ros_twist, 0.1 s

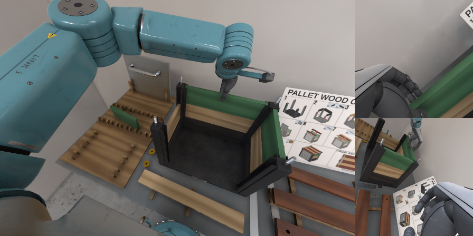R 399 -499 339, 0 0 -100, 64 76 0, 19, tips 17 23 106, 17 71 107, 6 44 74. L 586 0 256, 1 -2 -100, -100 -3 -1, 22, tips 15 -28 125, 24 -66 126, 6 -65 125. Base. Head 20 49. Camera 171 27 560, 62 23 -75, 35 -94 0

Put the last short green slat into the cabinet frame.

right_twist: {linear: {x: 0.000, y: 0.000, z: 0.000}, angular: {x: 0.00, y: 0.00, z: 0.00}}
right_gripper: {position: 0.020}
right_thumb: {thumb_x: 0.000, thumb_y: 0.000, thumb_z: 0.000}
right_index: {index_x: 0.000, index_y: 0.000, index_z: 0.000}
right_middle: {middle_x: 0.000, middle_y: 0.000, middle_z: 0.000}
left_twist: {linear: {x: -0.005, y: 0.008, z: 0.089}, angular: {x: 0.00, y: 0.00, z: 0.00}}
left_gripper: {position: 0.024}
left_thumb: {thumb_x: 0.000, thumb_y: 0.000, thumb_z: 0.000}
left_index: {index_x: 0.000, index_y: 0.000, index_z: 0.000}
left_middle: {middle_x: 0.000, middle_y: 0.000, middle_z: 0.000}
cmd_vel: {linear: {x: 0.000, y: 0.000}, angular: {z: 0.00}}
head: {pan: 0.00, tilt: 0.00}
